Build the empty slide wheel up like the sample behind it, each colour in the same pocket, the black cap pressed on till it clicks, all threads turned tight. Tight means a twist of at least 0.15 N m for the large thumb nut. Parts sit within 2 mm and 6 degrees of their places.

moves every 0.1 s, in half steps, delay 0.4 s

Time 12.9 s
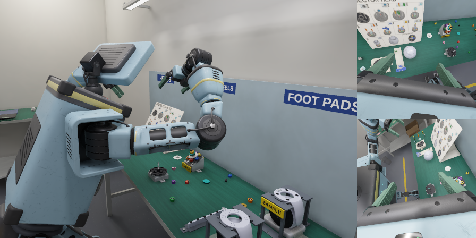C513 R494527510447561559583524550110e528553430 L421555600557582504509499400110e328552590

L583582423500522508500e592534527
L575576414501522506500
L566572408501522504500
L559566404502522502500
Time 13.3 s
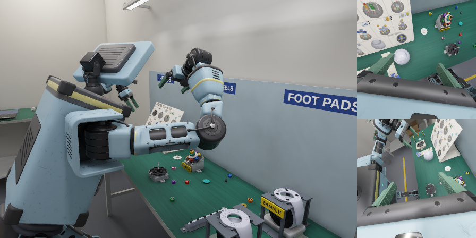C513 R494527511447561559583524550110e528553430 L443574589550587498495500400110e348559600

L549558402500520500500
L541552402500520498500e575530495
L532546405500520498500
L525538409498518498500
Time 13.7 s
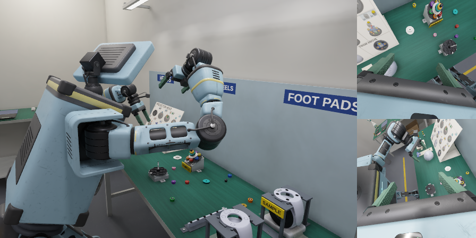C513 R494527511447561558583524550110e528553430 L459591569545589490478500403110e369567602

L520532416496516497500
L514524425499514496500
L508520434498514498500
L505516446498512498500
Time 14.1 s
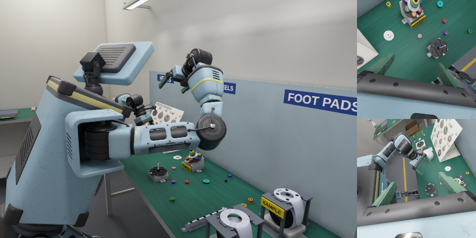C513 R493527510447561558583524550110e528553430 L467602548543589484463501407110e385574600

L505512458498508498500e524508491
L502508472498504498500
L501504484
L501500494498502500500
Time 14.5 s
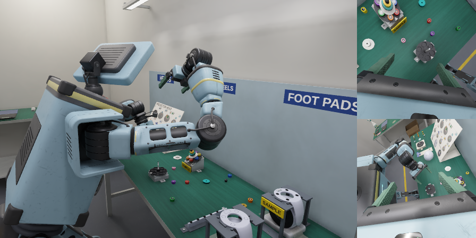C513 R493527510447561559583524550110e528553430 L470607532543587477453500412110e395579597

hold
L500500502500500500500
hold
L501500496500500500460
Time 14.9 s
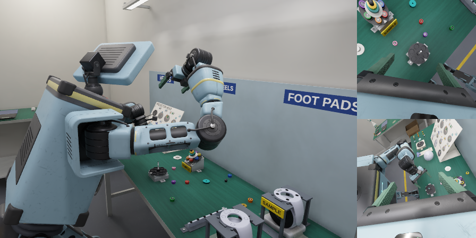C513 R493527510447561559583524550110e528553430 L471608526544587476451500413110e397580596

L506500481500500500460
L514502460500502500460
L526504434500502500460
L534506413500504500462
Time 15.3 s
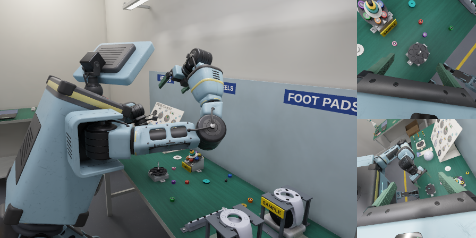C513 R493527510447561559583524550110e528553430 L471608526543587475450500413108e398580596

L537508401
L537510401502504500500
L537514401e584504430
L537518403500504500500
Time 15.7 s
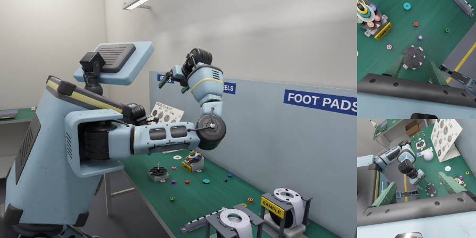C513 R493527511447561558583524550110e528553430 L475609515543587474449500414050e412583589

L538524406
L537532410500504500500
L538544418
L535554430498504498500
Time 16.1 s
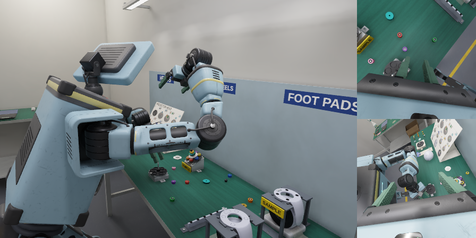C513 R494527510447561558583524550110e528553430 L483612494542587474447500415034e430584573

L526552452
L515544477
L506526493
hold
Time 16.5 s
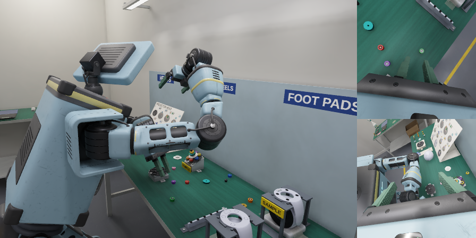C513 R494527510447561558583524550110e528553430 L492620474541587473444500417034e440589557

hold
L505516495
L513532488500502500500
L515538489
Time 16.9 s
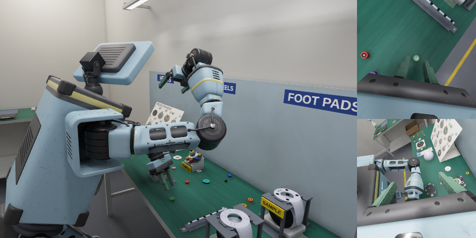C513 R493527511447561559583524550110e528553430 L495628469541587472444500417034e440592554

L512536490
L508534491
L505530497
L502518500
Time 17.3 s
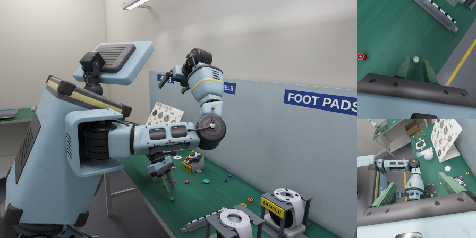C513 R494527510447561559583524550110e528553429 L496632468541587472443500418034e440594552

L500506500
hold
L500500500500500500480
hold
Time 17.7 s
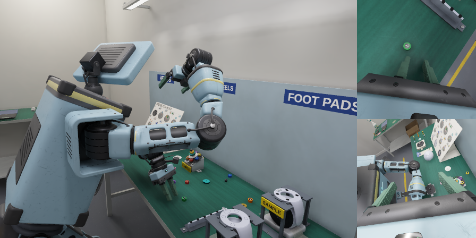C513 R494527510447561559583524550110e528553430 L498639466541587472443500418034e439597550

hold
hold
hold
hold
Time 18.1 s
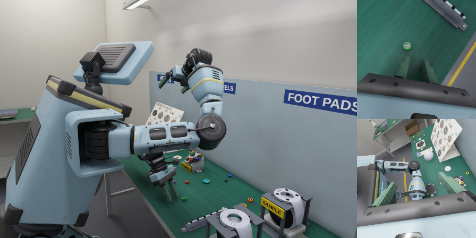C513 R493527510447561559583524550110e528553430 L498639466541587471443500418024e439597550

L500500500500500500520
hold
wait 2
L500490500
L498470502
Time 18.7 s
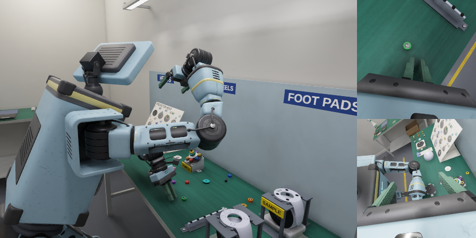C513 R494527510447561559583524550110e528553430 L498639466541587471443500418022e439597550

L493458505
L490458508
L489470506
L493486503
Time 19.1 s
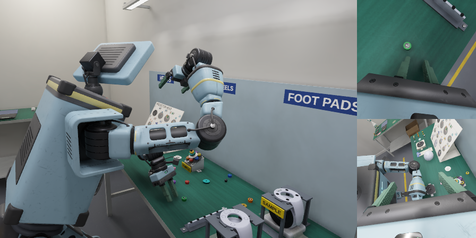C513 R494527511447561559583524550110e528553430 L498638466541587472443500418034e440596550

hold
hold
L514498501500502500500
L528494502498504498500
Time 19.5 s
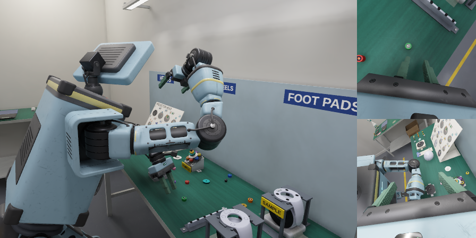C513 R493527511447561559583524550110e528553430 L496630468541586471443500418034e440593552

L544494505496508497500
L552496505495510495500e510484500
L544500503497508495500e509488498
L530504502498506498500
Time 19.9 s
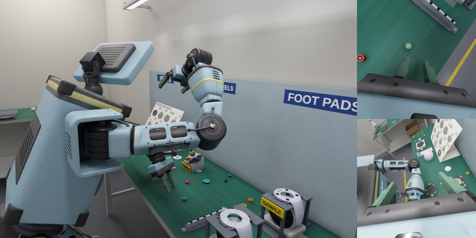C513 R493527510447561559583524550110e528553430 L498630468541586471442500419034e441593552

L515504499498504498500
hold
hold
hold
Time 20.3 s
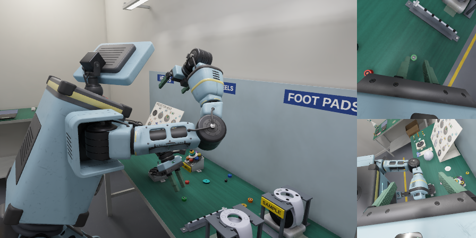C513 R494527511447561559583524550110e528553430 L507629469542585466437500422034e443590551

L507524495
L512548492
L508546491498500500500
L505534495
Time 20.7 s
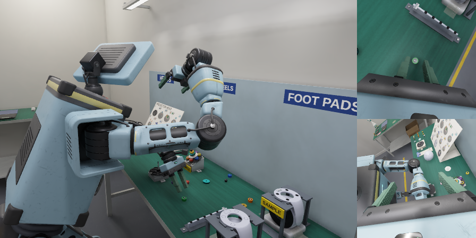C513 R493527511447561559583524550110e528553430 L508630469542584465436500423034e442591551

L502518498
hold
hold
L500500500500500500480
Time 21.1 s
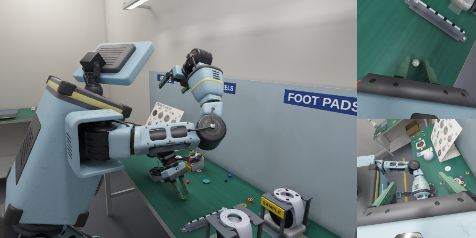C513 R494527510447561559583524550110e528553430 L510638467542584465436500423034e441595548

hold
hold
hold
hold
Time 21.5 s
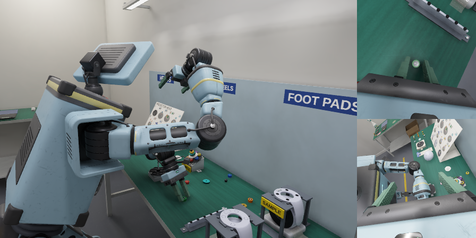C513 R493527510447561559583524550110e528553430 L510639467542584465436500423034e441595548

L500500500500500500493
L500500500500500500504
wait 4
L497480504500498500500
L494458511
L481442533500494500500
L466434554500490500500
L459434569500490500500
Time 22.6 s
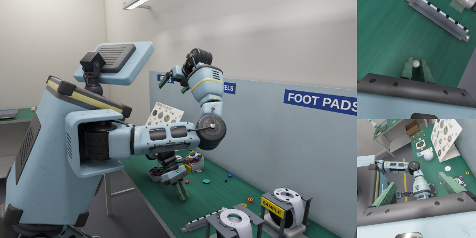C513 R494527510447561559583524550110e528553430 L510639467542584465436500423019e441595549

L454440574502490502500
L451446578502490502500
L450452582500490500500
L448462585500490500500
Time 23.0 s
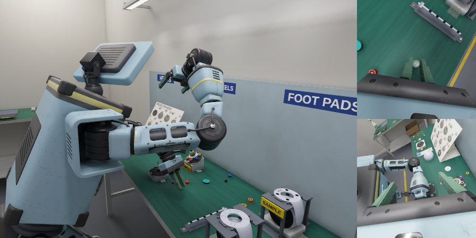C513 R494527510447561559583524550110e528553430 L505626476545583467441500420019e438590560

L445468587500490502500e438478571
L445476589500490502500e428480569
L444486591500490500500e417486564
L444500591500490500500
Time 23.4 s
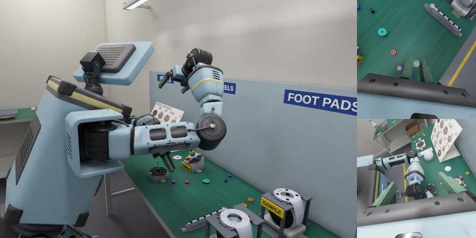C513 R494527510447561559583524550110e528553430 L494614493547583471447500415019e428586575

L448510585500490502500
L460520563500492502500
L475522540
L488516518502498500500
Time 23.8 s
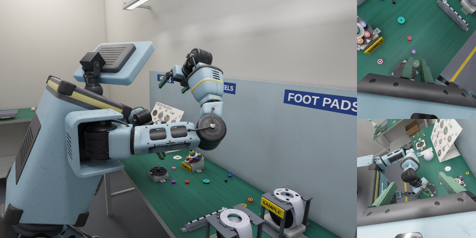C513 R494527510447561559583524550110e528553429 L482610513549583474454500411019e410583590

L497506505
hold
hold
L502522500
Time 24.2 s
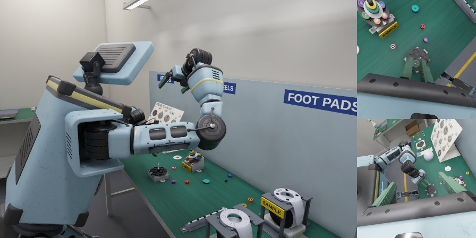C513 R493527511447561559583524550110e528553430 L474614525549584477458499409019e397584595

L504544499
L504552499500500498500
L502548500
L500530500
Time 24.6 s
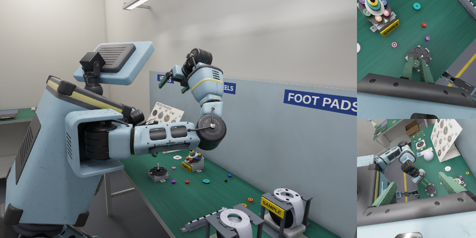C513 R493527510447561559583524550110e528553430 L474616525549584477458500409019e397585594

hold
hold
hold
L500512500e498498502
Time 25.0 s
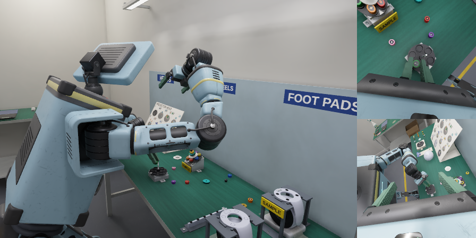C513 R493527511447561559583524550110e528553430 L475626525550584477458500409019e395590593

L500522500
L500522502
L500518500
L500514500
L500510500
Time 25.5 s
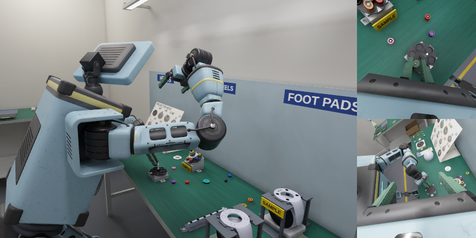C513 R493527510447561559583524550110e528553430 L475628525550584477458500409019e394590593

L500504500
hold
hold
L500500500500500500510
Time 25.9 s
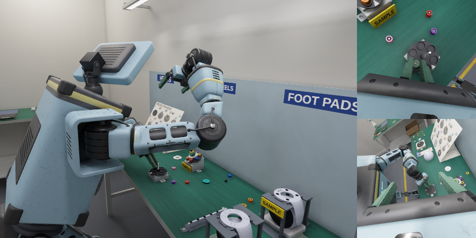C513 R493527510447561559583524550110e528553430 L475631525550584477458500409019e393592592

L500500500500500500504
L500490500
L500472500
L503452513
L510436533498498500500
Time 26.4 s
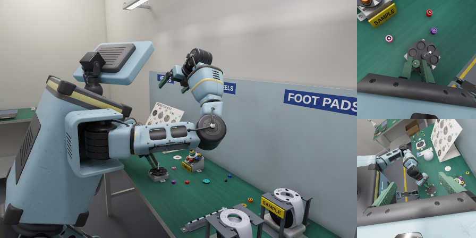C513 R494527510447561559583524550110e528553429 L475631525550584477458500409023e393592592

L519434557498494500511
L530448574498494500500
L540462582498496498500e487464516
L548474584500494498500e494472511
